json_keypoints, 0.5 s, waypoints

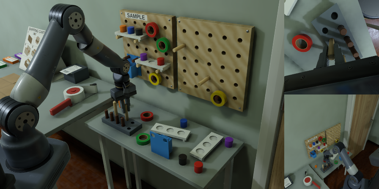R 482 -240 84, 0 -1 -100, -69 73 -1, 15. Camera -618 -588 793, 85 20 -48, 19 -98 -8
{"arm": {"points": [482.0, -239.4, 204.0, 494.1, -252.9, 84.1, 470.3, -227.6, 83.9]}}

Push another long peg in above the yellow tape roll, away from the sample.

{"arm": {"points": [397.6, -327.1, 253.9, 446.6, -384.1, 159.8, 436.0, -371.3, 148.7]}}
